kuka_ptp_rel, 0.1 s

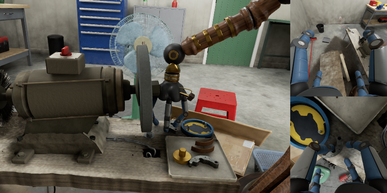R joints -31 -22 57 69 28 -59 -4, 249 -533 21, 6 8 -99, 82 -57 0, 55, tips 0 -32 179, 45 0 182, 0 42 179, -116 0 177. L joints 80 31 -74 134 57 -75 129, 641 195 726, 66 -56 -50, -13 -74 66, 195, tips 0 110 179, 110 0 179, 0 -110 179, -110 0 179. Torso joints 416. Base. Camera 697 120 460, -43 -82 -38, -90 44 6

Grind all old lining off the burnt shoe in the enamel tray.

R: PTP_REL {A1 0.29, A2 -0.19, A3 -0.34, A4 0.43, A5 0.04, A6 -0.19, A7 0.16}
R: GRIP(53.6)
R: SET_thumb({thumb_x 0.0, thumb_y 1.9, thumb_z 0.0})
R: SET_index({index_x 32.9, index_y -0.1, index_z -1.9})
R: SET_middle({middle_x 0.0, middle_y -1.5, middle_z 0.1})
R: SET_ring({ring_x -14.3, ring_y 0.0, ring_z -9.5})
